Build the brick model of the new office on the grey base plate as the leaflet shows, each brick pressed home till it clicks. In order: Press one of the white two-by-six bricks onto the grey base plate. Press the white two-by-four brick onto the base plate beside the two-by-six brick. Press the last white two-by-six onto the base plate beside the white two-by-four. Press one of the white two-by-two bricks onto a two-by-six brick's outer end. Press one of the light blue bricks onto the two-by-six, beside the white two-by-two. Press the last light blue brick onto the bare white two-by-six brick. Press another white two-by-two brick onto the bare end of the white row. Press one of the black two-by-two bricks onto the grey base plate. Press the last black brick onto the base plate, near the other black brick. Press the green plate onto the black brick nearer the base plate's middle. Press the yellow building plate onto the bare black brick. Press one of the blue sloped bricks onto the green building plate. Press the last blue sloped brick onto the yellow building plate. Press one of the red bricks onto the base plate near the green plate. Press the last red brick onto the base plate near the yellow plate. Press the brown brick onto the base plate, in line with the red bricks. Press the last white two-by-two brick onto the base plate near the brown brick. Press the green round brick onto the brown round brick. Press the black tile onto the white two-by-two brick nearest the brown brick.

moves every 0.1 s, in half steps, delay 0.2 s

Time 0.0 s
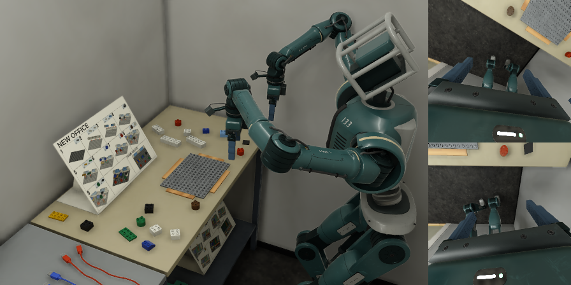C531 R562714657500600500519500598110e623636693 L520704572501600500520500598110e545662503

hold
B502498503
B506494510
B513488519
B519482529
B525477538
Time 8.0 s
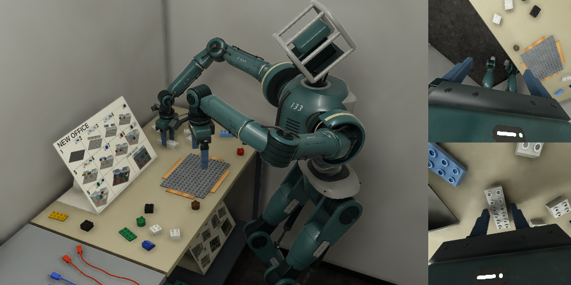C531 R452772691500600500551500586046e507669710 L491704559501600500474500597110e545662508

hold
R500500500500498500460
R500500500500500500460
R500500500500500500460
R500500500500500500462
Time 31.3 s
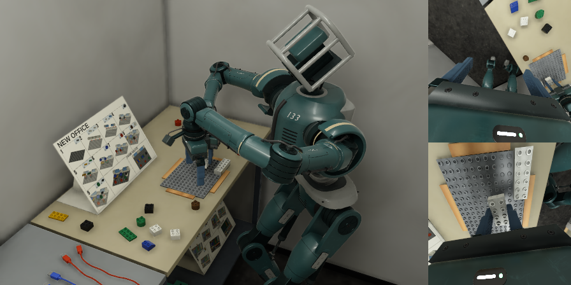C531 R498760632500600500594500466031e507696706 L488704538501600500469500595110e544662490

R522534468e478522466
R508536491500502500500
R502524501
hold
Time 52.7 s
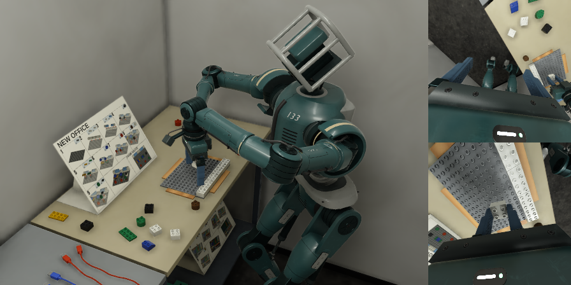C531 R488756622500600500579500439031e496696693 L488704538501600500469500595110e544662490

R516522418499476502500
R510528446497486501500
R506528472498494499500
R501518492
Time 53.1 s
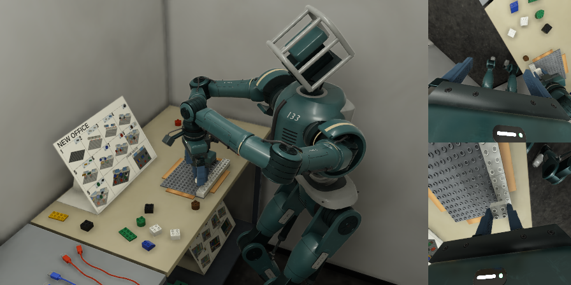C531 R491760602500600500590500456031e489701676 L488704538501600500469500595110e544662490

hold
hold
hold
R500502500
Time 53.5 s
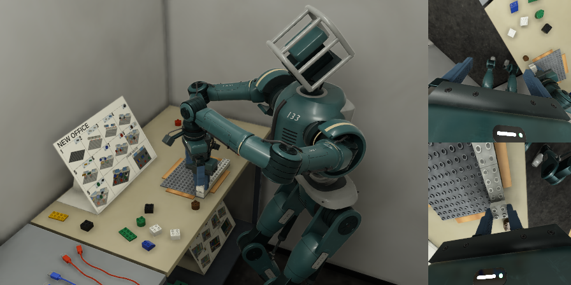C531 R492763600500600500590500457031e488702675 L488704538501600500469500595110e544662490

R500504500
R500506500
R500508500
hold
hold
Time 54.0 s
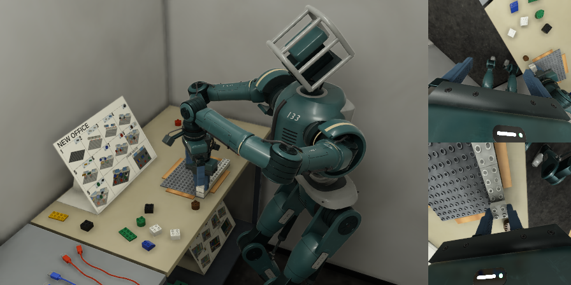C531 R492764600500600500590500457031e489702675 L488704538501600500469500595110e544662490

R500506500
R499508502
R499512502
R500516500500500500500
R500516500
R499516502
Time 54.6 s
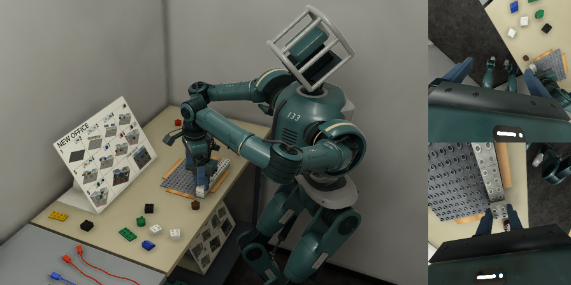C531 R492765600500600500590500457031e489703675 L488704538501600500469500595110e544662490

R499516502
hold
hold
R499510502
R499504502500500500515
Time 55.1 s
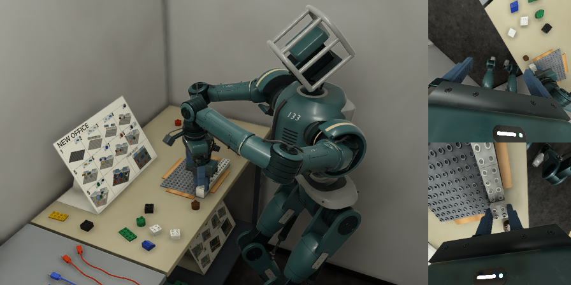C531 R492765600500600500590500457031e489703675 L488704538500600500469500595110e544662490

hold
R500502500
hold
R500494500
R499476502
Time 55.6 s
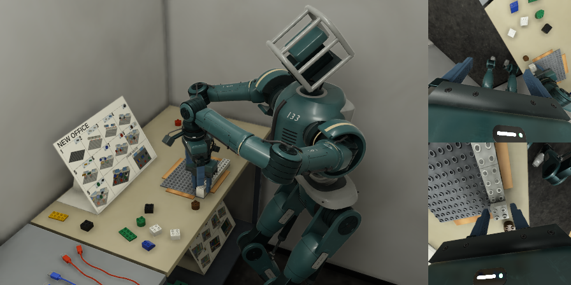C531 R492766600500600500590500457046e489703675 L488704538501600500469500595110e545662490

R497458507500498500500
R488458532500488500500
R481470559501478498534
R476482575501470498500
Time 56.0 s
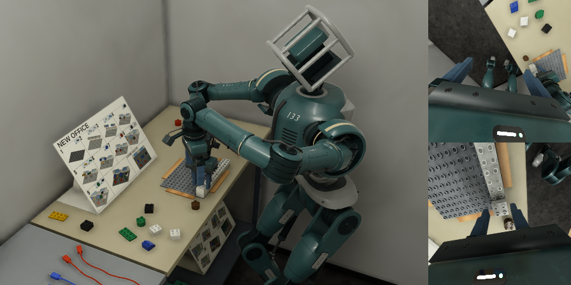C531 R491760602500600500591500459046e489699679 L488704538501600500469500595110e545662490

R472488579500464500500
R471490581500462500500e540476569
R471492583500460500500
R471494583500462500500
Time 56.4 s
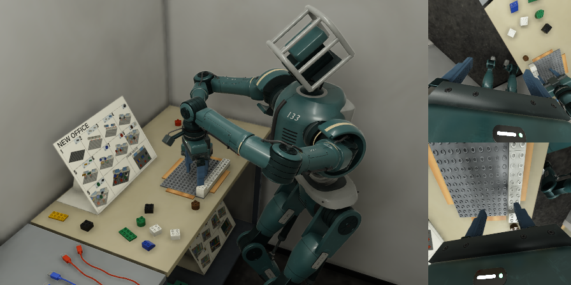C531 R486756618500600500598500482069e497695695 L488704538501600500469500595110e544662490

R470496581502462501500
R468496580502460501500
R465496581502460501500
R465496581500462500500
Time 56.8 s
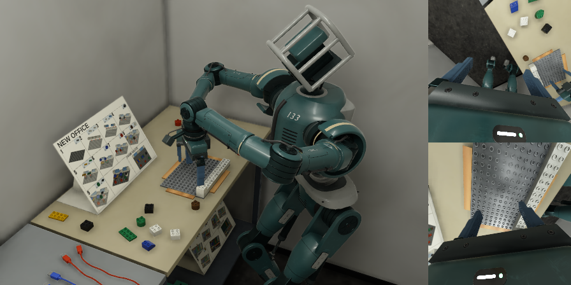C531 R479754636500600500599500512080e508692707 L488704538501600500469500595110e545662490

R463496580501462498500
R462498577503460499500
R460498578502460501500
R460500578500460500500
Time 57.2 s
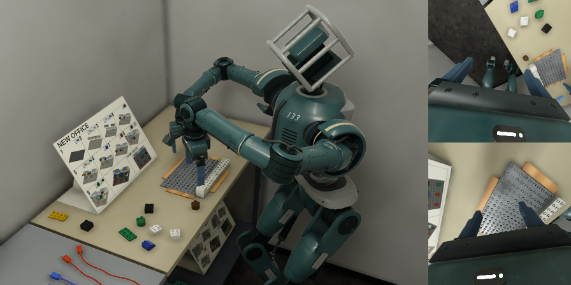C531 R471753654500600500592500540080e516690714 L488704538501600500469500595110e545662490

R457500575500462500500
R454500572502462501500
R452500571502460501500
R449502567500460500500
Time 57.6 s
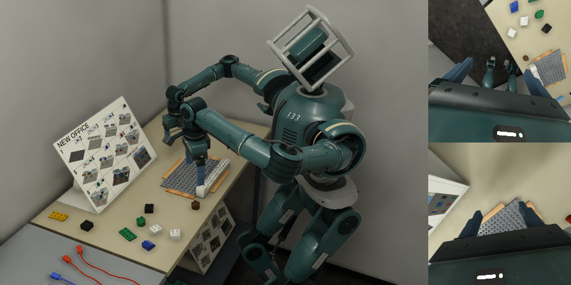C531 R462753671500600500576500565080e521689717 L488704538501600500469500595110e545662490

R442504564500460500500
R438506558503460499500
R434508552503460499500e461498474
R428512541500462500500e452500464
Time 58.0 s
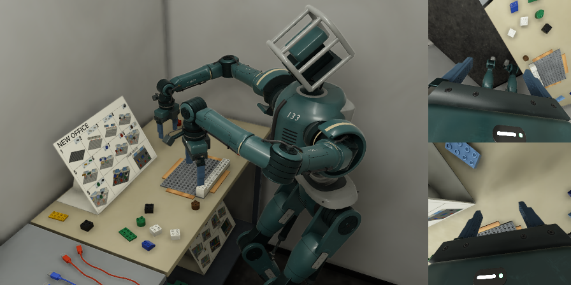C531 R450754686500600500553500585080e517690715 L488704538501600500469500595110e545662490

R421514531501462503500e442510453
R422526514502462501500
R426534501502466501500
R446536494502476501500
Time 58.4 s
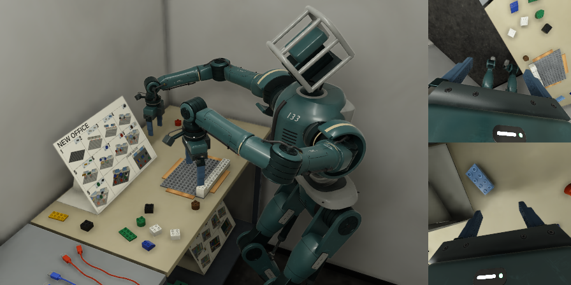C531 R434756694500600500527500596080e505692705 L488704538501600500469500595110e545662490

R468536493500486500500
R487522494
hold
hold
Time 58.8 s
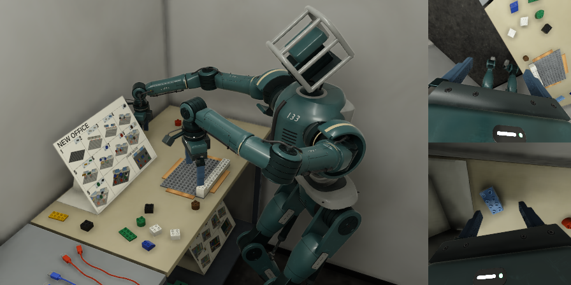C531 R424764693501600500512500599080e497696694 L488704538501600500469500595110e545662490

R500502500
R500502500
R500504500
R495514502
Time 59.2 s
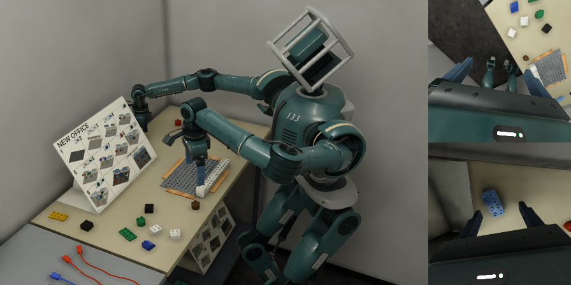C531 R423764693500600500512500599080e497696694 L488704538501600500469500595110e545662490

R489528506
R491534505
R497530501
R500516500
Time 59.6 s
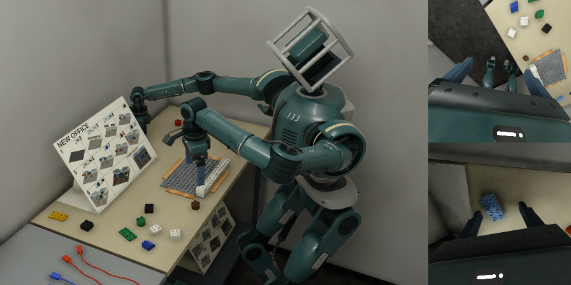C531 R422769694500600500512500599080e495699691 L488704538501600500469500595110e545662490

R500506500
hold
R500500500502500501460
R500500500502500501460
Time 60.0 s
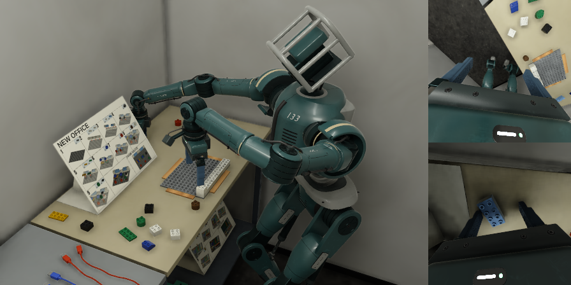C531 R422772694500600500512500599080e495700690 L488704538501600500469500595110e545662490

R500498500500500500460
R500500500500500500460
R500500500500500500460
R500500500500500500460
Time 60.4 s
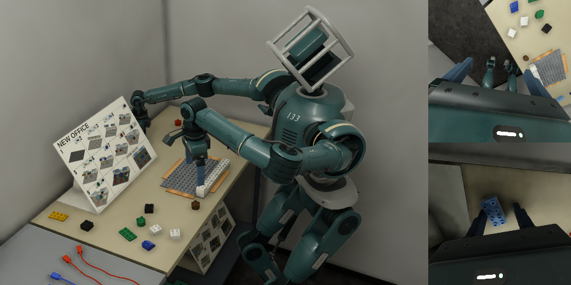C531 R422772694500600500512500599049e495700690 L488704538501600500469500595110e545662490

R500500500500500500460
hold
hold
hold
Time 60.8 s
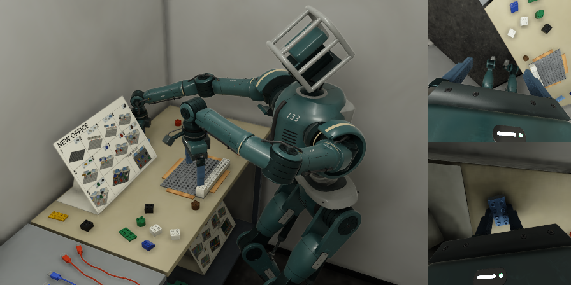C531 R422772694500600500512500599031e495700690 L488704538501600500469500595110e545662490

R507476503500502500500
R517452507500508500500
R539444510500520500500
R561452511498530499500
R574464501497534501500
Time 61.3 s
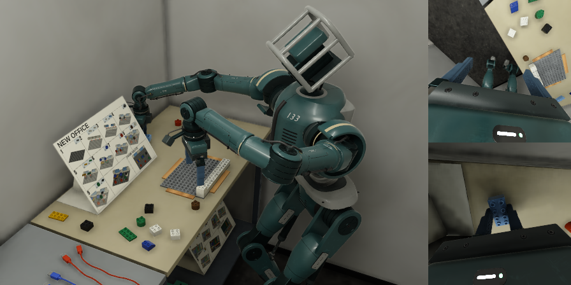C531 R426764695500600501519499598031e500695699 L488704538501600500469500595110e545662490

R577474488498538499500
R575480473498538499500
R572486464500538500500
R569490456500538500500
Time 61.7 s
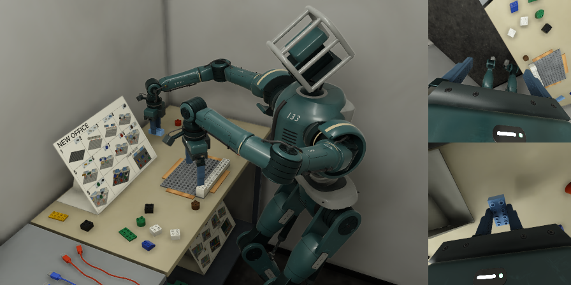C531 R443757693500600500545500589031e514691713 L488704538501600500469500595110e545662490

R563494449498538499500
R560498443498538499500
R557498439498538499500
R553498438498538499500
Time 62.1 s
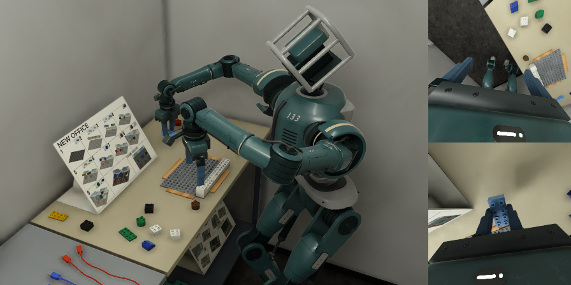C531 R457756682499600500569500573031e522689718 L488704538501600500469500595110e544662490

R550498434498538499500
R546500433500538500500
R545502432500536500500
R545502430498538499500
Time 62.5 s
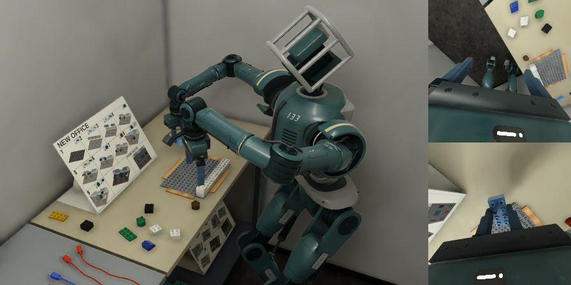C531 R468755668500600500587500550031e523690718 L488704538501600500469500595110e544662490

R543502431498538499500e476500485
R542502427500538500500e467498479
R540502428500538500500
R540504428498538499500
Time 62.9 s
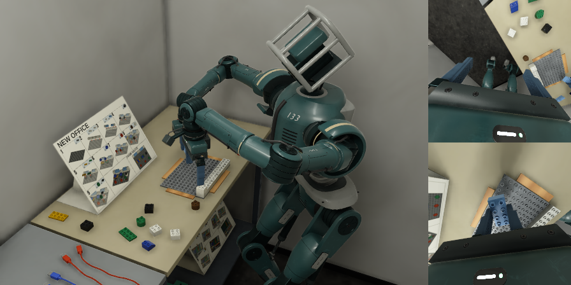C531 R478756652500600500597500524031e517690715 L488704538501600500469500595110e544662490

R540506428498538499500
R538506427500538500500
R537506424500540500500
R535508424498540499500
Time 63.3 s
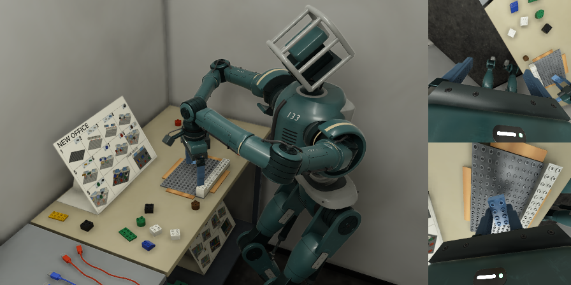C531 R487757636500600500600500496031e508693707 L488704538501600500469500595110e544662490

R534510426498538499500
R535512428500534500500
R533516434500530500500e460516437
R522522453500522500500
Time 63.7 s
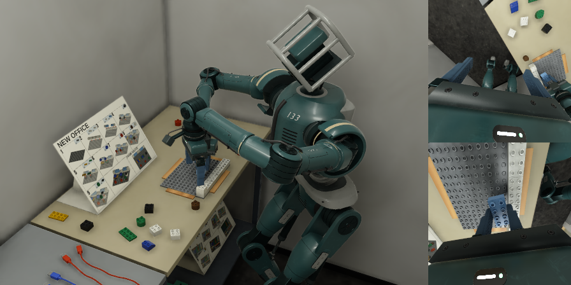C531 R494759620500600500595500468031e497698694 L488704538501600500469500595110e544662490

R512524472
R505516489497504501500
hold
R500500500500500500500
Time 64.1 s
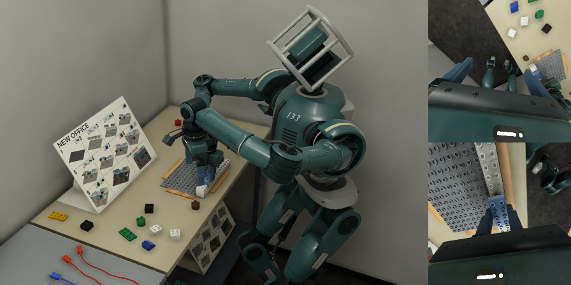C531 R498763613500600500591500458031e494700687 L488704538501600500469500595110e544662490

hold
hold
R496502498
R496502494
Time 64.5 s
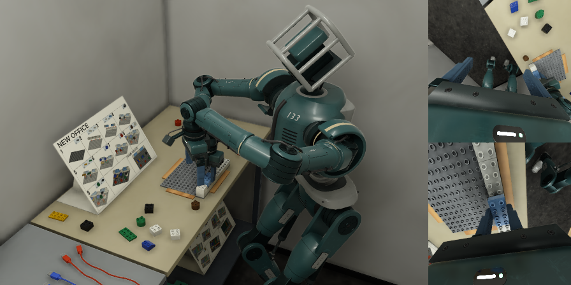C531 R498763613500600500591500458031e494701687 L488704538501600500469500595110e544662490

R498502495
R499504497
R500506500
R500506500
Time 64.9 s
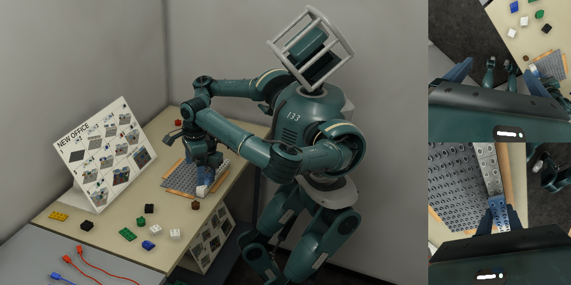C531 R497764612500600500591500458031e493701686 L488704538501600500469500595110e544662490

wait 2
R501504498
R499502497
hold
R500502500
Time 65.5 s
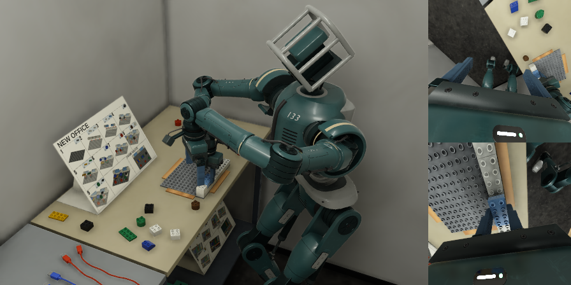C531 R497764612500600500591500458031e493701686 L488704538501600500469500595110e544662490

hold
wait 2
R500502500500500500510
hold
hold
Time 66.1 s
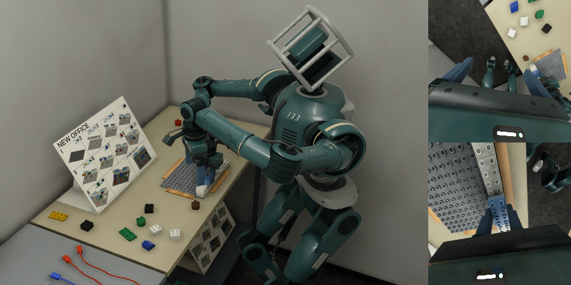C531 R497765612500600500591500458031e493701686 L488704538501600500469500595110e544662490

hold
R501496498
R499480497
R497464497
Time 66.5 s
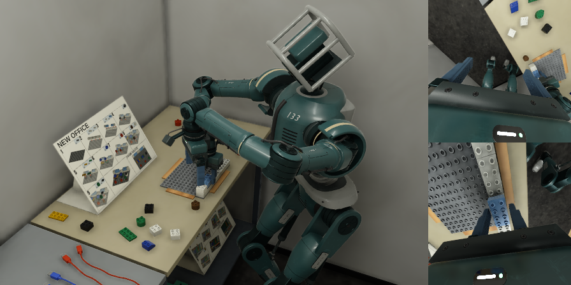C531 R497765612500600500591500458041e493701686 L488704538501600500469500595110e544662490

R498472499
hold
hold
R500500500500500500472
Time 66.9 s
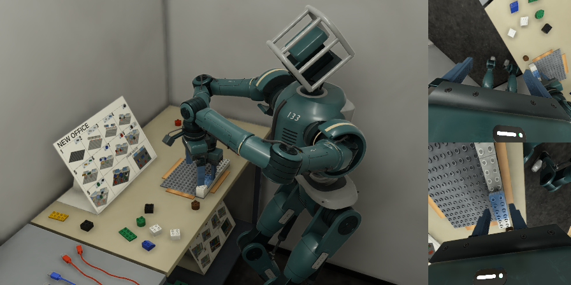C531 R497759611500600500591500458041e493699686 L488704538501600500469500595110e544662490

hold
hold
hold
hold
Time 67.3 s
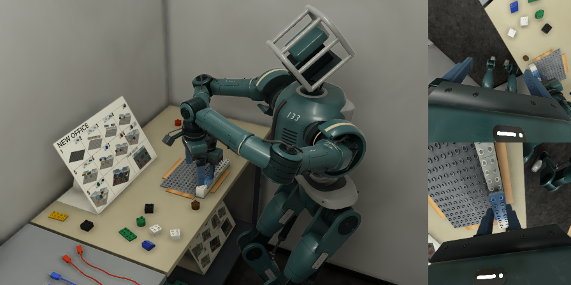C531 R497759611500600500591500458019e493699686 L488704538501600500469500595110e544662490

hold
R500502500
R500508500
R500514500
R500516500
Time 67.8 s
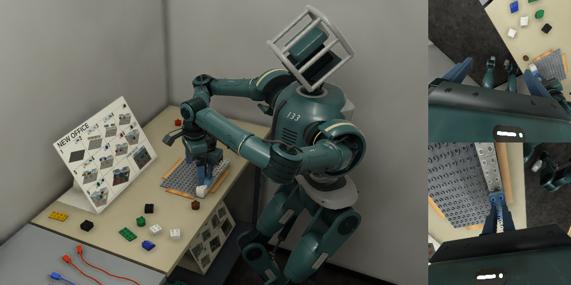C531 R497760611500600500591500458013e493699686 L488704538501600500469500595110e544662490

R503520499
R502526501
R502530501
R500532500
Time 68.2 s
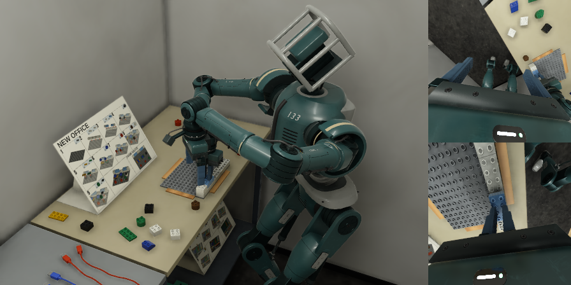C531 R497762611499600500591501458012e493700686 L488704538500600500469500595110e544662490

R500536500
hold
hold
R500518500 L513502486500490500500
R501500498 L530500471500480500500
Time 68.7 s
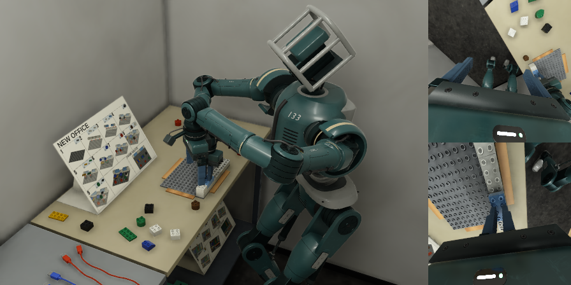C531 R497762611499600500591501458012e493700686 L489704538500600500469500595110e544662490

R499478487 L544498463500472500500
R496456470 L552498461500466500460
R489452441500502500500 L555500458500464500460
R484462415500502500533e466484411 L554500456500464500460
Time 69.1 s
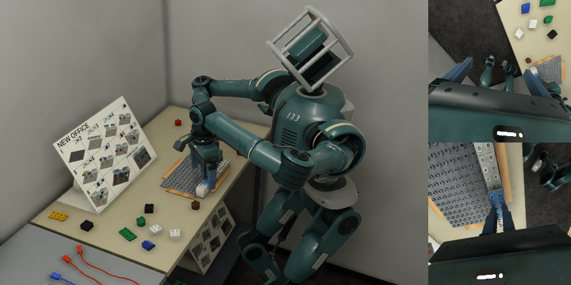C531 R496757608500600500591500458013e491699683 L498704530500600500450500587110e554662482

R485474404500502500500e470486404 L554500456500464500460
R485484409e479492408 L555500458500464500460
R488492427 L557502459501464498463
R491498450 L555502458501464498500
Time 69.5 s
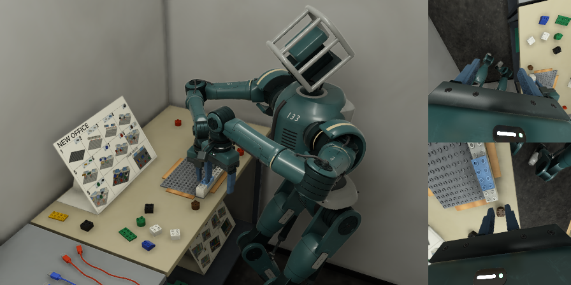C531 R493750589500600501590500457032e485696663 L510704521499600500428499570074e567664474

R495500476 L552500461500466500500
R499500493 L548500464500468500500
R500500500500502500500 L539500471498476499500
L527500477498484499500
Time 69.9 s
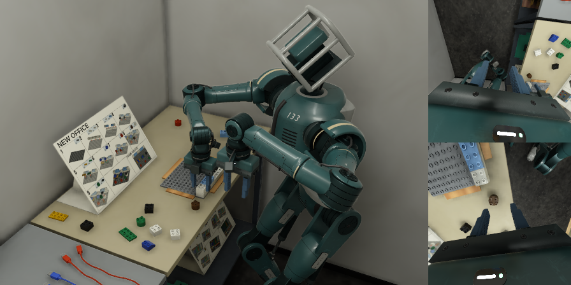C531 R492750582500600500590500457046e484696656 L521704512499600500413499549046e580667468

L514500488500492500500
hold
L500500500
hold
